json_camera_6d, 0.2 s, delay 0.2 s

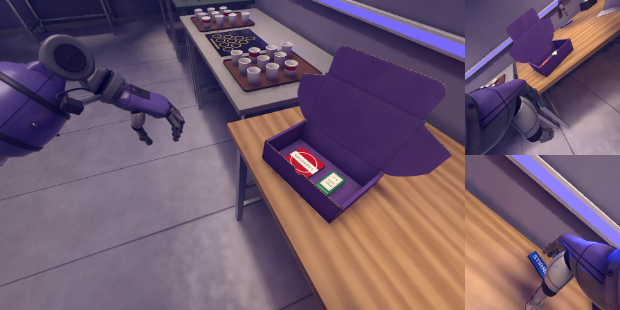R 724 168 340, -3 68 73, 91 -28 30, 96, tips 15 -11 124, 21 104 125, 4 105 125, -13 105 122. L -173 -42 493, -1 65 76, -96 22 -20, 47, tips 15 -15 124, 21 -78 126, 4 -78 125, -13 -79 121. Base. Head 0 49. Camera 472, 0 -65 -76
{"right": {"position": [0.724, 0.168, 0.340], "rotation": [-0.410, -0.675, 0.613, 0.911, -0.280, 0.302], "gripper": 0.096, "thumb": [0.015, -0.011, 0.124], "index": [0.021, 0.104, 0.125], "middle": [0.004, 0.105, 0.125], "ring": [-0.013, 0.105, 0.122]}, "left": {"position": [-0.173, -0.042, 0.493], "rotation": [0.292, 0.726, -0.623, -0.956, 0.216, -0.196], "gripper": 0.047, "thumb": [0.015, -0.015, 0.124], "index": [0.021, -0.078, 0.126], "middle": [0.004, -0.078, 0.125], "ring": [-0.013, -0.079, 0.121]}, "base": [0.000, 0.000, 0.000], "head": [0.001, 0.860]}

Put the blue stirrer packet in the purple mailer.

{"right": {"position": [0.794, 0.193, 0.364], "rotation": [-0.022, -0.756, 0.654, 1.000, -0.016, 0.014], "gripper": 0.096, "thumb": [0.015, -0.011, 0.124], "index": [0.021, 0.104, 0.125], "middle": [0.004, 0.104, 0.125], "ring": [-0.013, 0.105, 0.122]}, "left": {"position": [-0.173, -0.042, 0.494], "rotation": [0.292, 0.726, -0.623, -0.957, 0.216, -0.196], "gripper": 0.047, "thumb": [0.015, -0.015, 0.124], "index": [0.021, -0.077, 0.126], "middle": [0.004, -0.078, 0.125], "ring": [-0.013, -0.079, 0.121]}, "base": [0.000, 0.000, 0.000], "head": [0.003, 0.860]}
